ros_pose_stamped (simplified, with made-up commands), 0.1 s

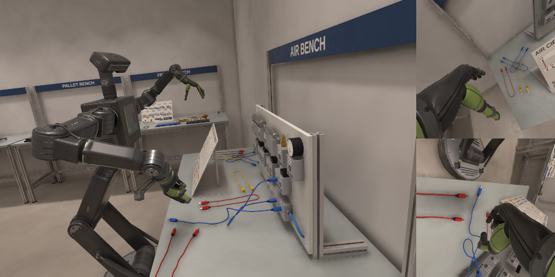R 380 -430 121, 68 4 -73, -46 80 -38, 14, tips 17 26 107, 17 68 108, 7 44 75, -10 40 66, -21 39 60. L 405 447 412, -1 0 -100, -100 1 1, 96, tips 15 12 123, 21 -106 124, 4 -106 125, -13 -107 122, -28 -104 102. Base. Camera 489 -1225 554, -1 97 -25, 99 -2 -11
right_pose: {position: {x: 0.3804, y: -0.4302, z: 0.1206}, orientation: {x: -0.303, y: 0.880, z: -0.097, w: 0.353}}
right_gripper: {position: 0.0144}
right_thumb: {thumb_x: 0.0174, thumb_y: 0.0264, thumb_z: 0.1065}
right_index: {index_x: 0.0174, index_y: 0.0677, index_z: 0.1078}
right_middle: {middle_x: 0.0065, middle_y: 0.0439, middle_z: 0.0745}
right_ring: {ring_x: -0.0097, ring_y: 0.0404, ring_z: 0.0659}
right_little: {little_x: -0.0212, little_y: 0.0393, little_z: 0.0597}
left_pose: {position: {x: 0.4053, y: 0.4474, z: 0.4119}, orientation: {x: 0.705, y: -0.709, z: -0.001, w: 0.004}}
left_gripper: {position: 0.0960}
left_thumb: {thumb_x: 0.0150, thumb_y: 0.0120, thumb_z: 0.1231}
left_index: {index_x: 0.0211, index_y: -0.1057, index_z: 0.1242}
left_middle: {middle_x: 0.0040, middle_y: -0.1062, middle_z: 0.1253}
left_ring: {ring_x: -0.0125, ring_y: -0.1069, ring_z: 0.1215}
left_little: {little_x: -0.0281, little_y: -0.1044, little_z: 0.1022}
base: {forward: 0.0000, left: 0.0000, turn_left: 0.000}

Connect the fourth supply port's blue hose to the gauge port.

right_pose: {position: {x: 0.3745, y: -0.4224, z: 0.1128}, orientation: {x: -0.245, y: 0.916, z: -0.082, w: 0.306}}
right_gripper: {position: 0.0146}
right_thumb: {thumb_x: 0.0180, thumb_y: 0.0263, thumb_z: 0.1072}
right_index: {index_x: 0.0174, index_y: 0.0671, index_z: 0.1080}
right_middle: {middle_x: 0.0065, middle_y: 0.0439, middle_z: 0.0747}
right_little: {little_x: -0.0210, little_y: 0.0393, little_z: 0.0598}
left_pose: {position: {x: 0.4038, y: 0.4476, z: 0.4124}, orientation: {x: 0.705, y: -0.709, z: 0.000, w: 0.004}}
